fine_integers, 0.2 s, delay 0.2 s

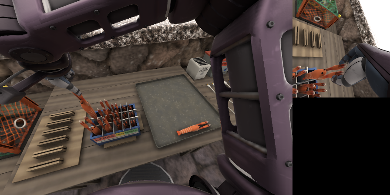R 342 215 308, 17 -9 -98, 51 86 1, 17, tips 12 19 105, 13 60 105, 5 37 55, -8 35 48, -18 35 43. Base. Head -1 50. Camera 128 -3 521, 64 -2 -77, -3 -100 0
34222,21523,30829,7860,28425,-591,1684,1206,1898,10476,1265,5998,10524,542,3686,5458,-812,3549,4785,-1780,3494,4344,0,0,0,-258,8722

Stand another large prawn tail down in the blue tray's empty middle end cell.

34213,21518,28775,7866,28397,-541,216,1230,2599,10364,1305,5315,10409,539,3687,5477,-821,3516,4807,-1724,3453,4386,-17,12,2,-263,8722
